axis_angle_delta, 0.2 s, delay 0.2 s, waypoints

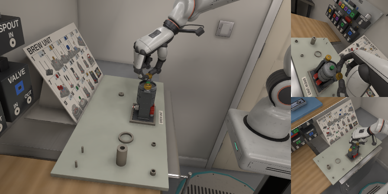R 559 5 1008, 0 0 -100, 81 58 0, 2, tips 13 49 154, 36 81 157, 9 63 98, -14 58 88, -31 58 80. Base. Camera 497 716 1342, 7 -86 -51, -98 -15 12

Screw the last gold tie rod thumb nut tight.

position: 0.0 0.0 0.0; rotation: -0.12 0.14 -0.98 0.7; gripper: 0.0; thumb: 1.3 0.4 -0.3; index: -0.7 -0.4 -0.4; middle: 0.0 0.0 -0.1; ring: 0.0 0.0 -0.1; little: 0.1 0.0 -0.1
base: 0.0 0.0 0.0
